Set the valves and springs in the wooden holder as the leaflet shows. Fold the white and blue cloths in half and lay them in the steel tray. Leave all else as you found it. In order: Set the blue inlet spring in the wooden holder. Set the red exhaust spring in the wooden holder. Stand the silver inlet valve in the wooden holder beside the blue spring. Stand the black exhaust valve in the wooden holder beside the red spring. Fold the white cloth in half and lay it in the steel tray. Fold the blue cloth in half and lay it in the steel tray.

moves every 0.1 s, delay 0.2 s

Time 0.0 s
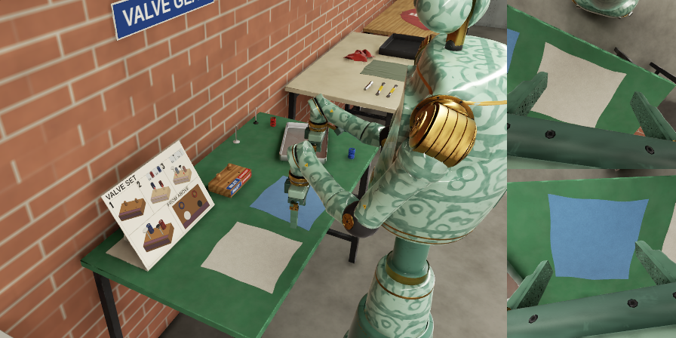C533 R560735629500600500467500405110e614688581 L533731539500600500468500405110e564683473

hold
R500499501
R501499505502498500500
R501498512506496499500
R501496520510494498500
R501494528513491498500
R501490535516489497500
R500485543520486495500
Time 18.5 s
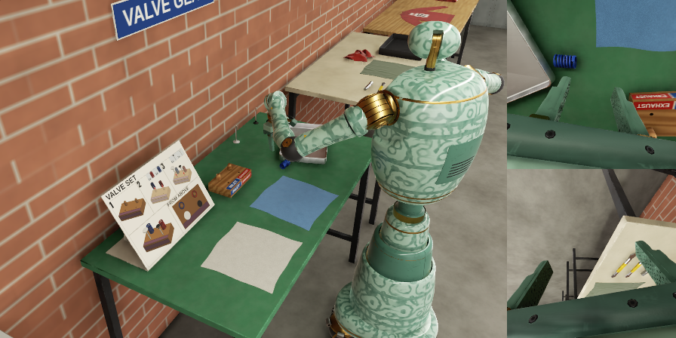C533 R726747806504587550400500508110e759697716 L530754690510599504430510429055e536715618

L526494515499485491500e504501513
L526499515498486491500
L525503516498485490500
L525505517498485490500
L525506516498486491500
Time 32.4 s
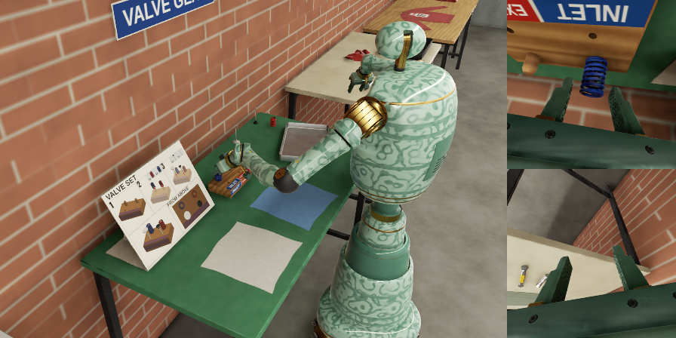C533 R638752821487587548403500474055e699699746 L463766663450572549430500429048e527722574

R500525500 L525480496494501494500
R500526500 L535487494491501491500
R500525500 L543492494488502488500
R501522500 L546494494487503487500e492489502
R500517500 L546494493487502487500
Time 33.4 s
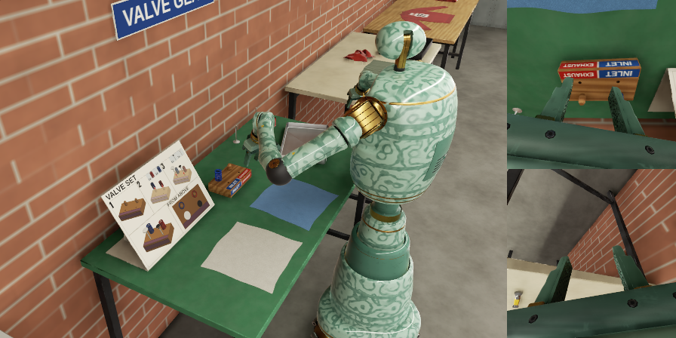C533 R638770821487587548403500474055e694708744 L503754656481596519425499433048e520712574

L541493493488502488500
L532494494491501491500
R500499500 L521496496494501494500
L511498498
L504499499499500498500
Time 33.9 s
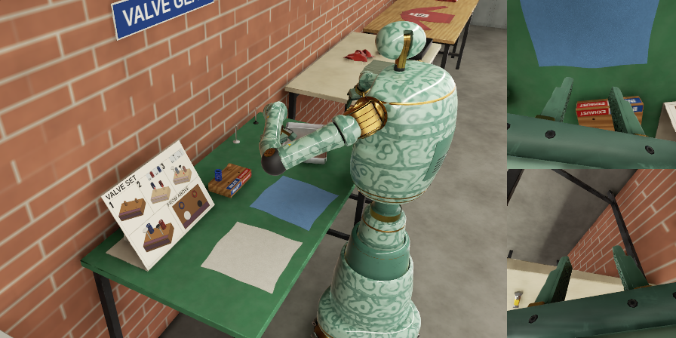C533 R638770821487587548403500474055e694708744 L522751652499600501423500436048e517707580

L501500500
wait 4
L501500500
hold
L500500500
hold
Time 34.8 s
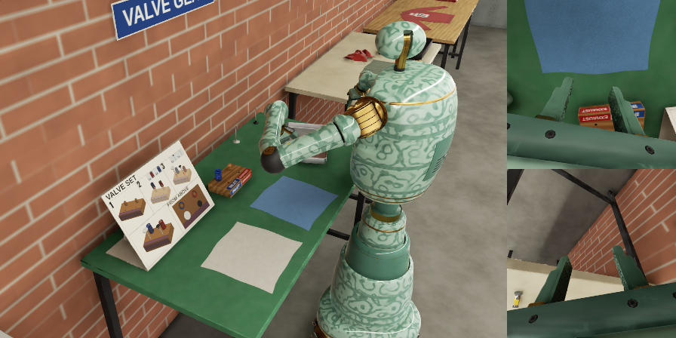C533 R638770821487587548403500474055e694708744 L523751653500600500423500436048e517707581

hold
B500500504
B501500514
B502500528
B503500541
B504500552
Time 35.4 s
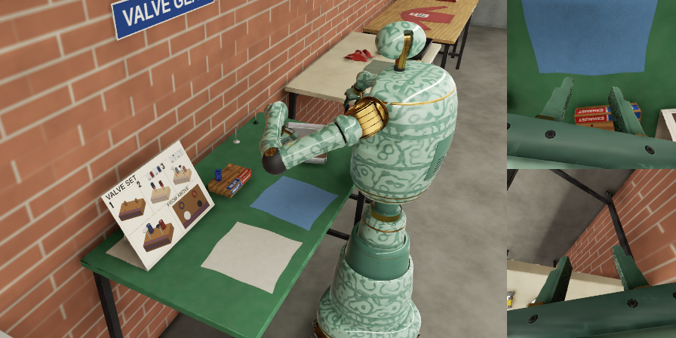C533 R625771821484587547405500468055e689708747 L521751646500600500428500431048e518707576

B505500561
B506500568
B506500571
B505500571
B505501567
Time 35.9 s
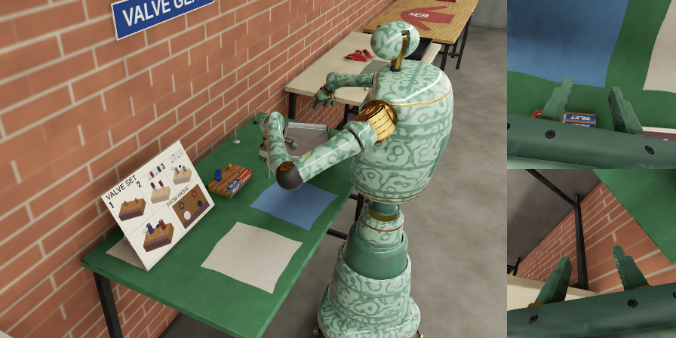C533 R580771816474587543415500448055e656708758 L517751622500600500444500417048e531707551

B505501561
B504500551
B503500540
B502500526
B501500511
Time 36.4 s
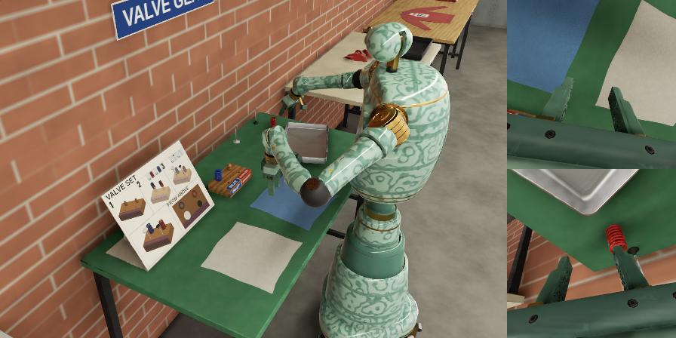C533 R538771800466587536428500430055e626709760 L519751597500600500464500407048e548707532

hold
hold
hold
hold
R496501503
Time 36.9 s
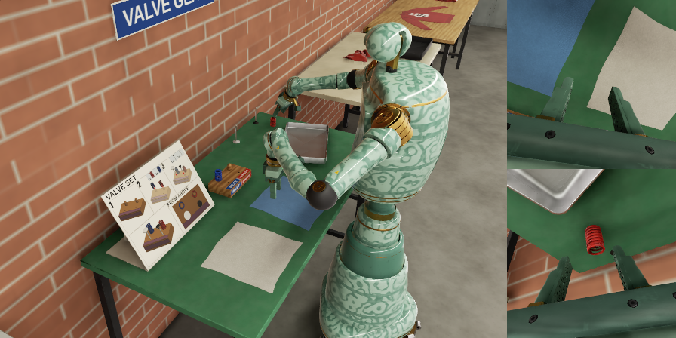C533 R536770800465587536429500430055e623708760 L519751596500600500465500406048e549707531

R491504506
R487509509500499500500
R484513511
R487516508
R492518504
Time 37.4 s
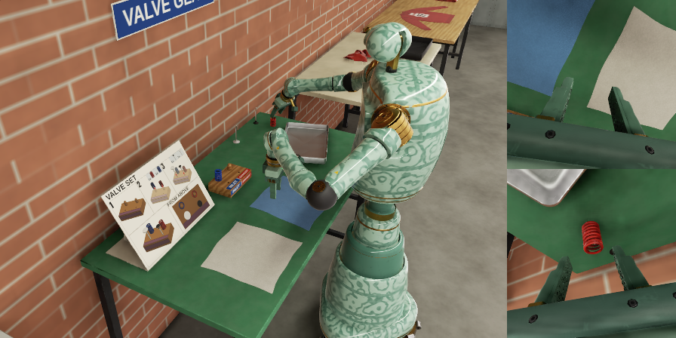C533 R531774804465587535430500429055e615712757 L519751596500600500465500406048e549707531

R497518502
R500518501
R501514500
R500508500
R500504499
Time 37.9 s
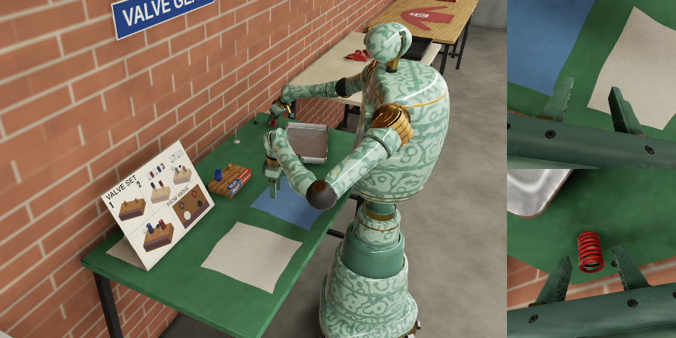C533 R529784805465587535429500429055e609716753 L519751596500600500465500406048e549707531

hold
hold
hold
R501499500500500500463
hold
R500499500
